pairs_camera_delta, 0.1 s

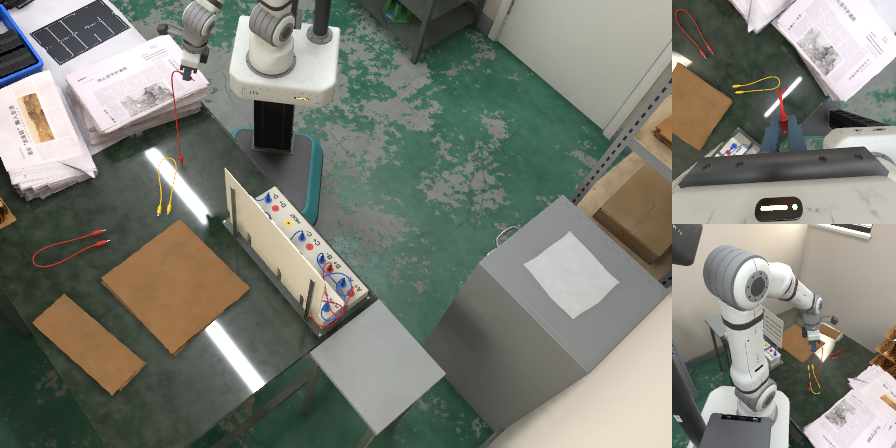R -430 -433 1895, -33 46 83, 3 -87 49, 11. Base. Camera 1888, 10 -49 -87

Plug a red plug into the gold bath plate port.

position x=+12 y=+8 z=-3 rotation rx=+0.3 ry=-1.1 rz=-2.0 grip=-11 | base forward=+1 left=+0 turn_left=-1.2
